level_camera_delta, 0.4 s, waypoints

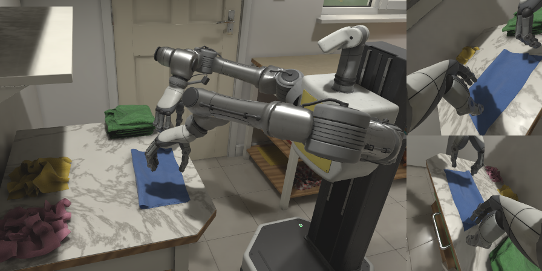R -75 581 1081, 8 99 10, -56 13 -82, 40, tips 14 23 134, 25 79 135, 6 79 135, -11 80 131. L -71 575 853, -8 100 1, 99 8 -8, 60, tips 12 -13 134, 25 -89 135, 7 -89 135, -12 -90 131. Base. Camera 1457, 2 49 87, 100 -5 0

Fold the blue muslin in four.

R495503492502498499501t500500500m500500500r500500500 L485506519499518497507t500503499i500497500m500498500r500497500
